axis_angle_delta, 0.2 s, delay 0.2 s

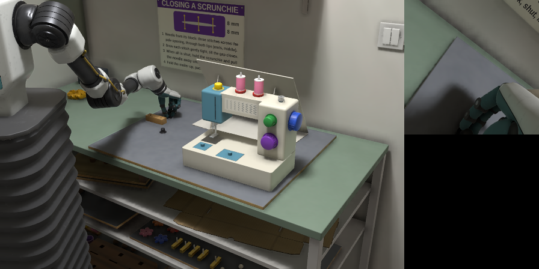R 597 -378 830, 0 -1 -100, 82 -58 0, 9, tips 15 34 125, 24 57 126, 7 58 125, -10 40 62, -21 39 56. Base. Camera -1183 -695 1570, 90 9 -42, 9 -100 -2

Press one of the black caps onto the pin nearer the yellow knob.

position: -0.1 0.3 2.4; gripper: 0.0; thumb: 0.1 0.6 -0.1; index: -0.1 -0.5 -0.1; middle: 0.0 -0.3 -0.1; ring: 0.0 0.1 -0.3; little: 0.0 0.1 -0.2
